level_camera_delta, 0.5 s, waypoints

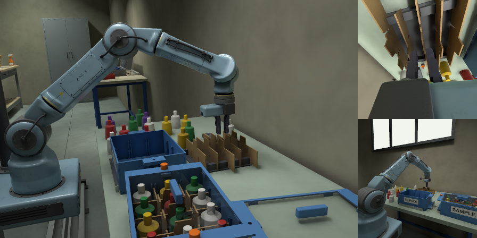R 137 285 946, 1 100 0, -96 0 -29, 16. Base. Camera 401, -1 25 97, 100 4 0

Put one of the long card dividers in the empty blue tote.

R490555499500500500500
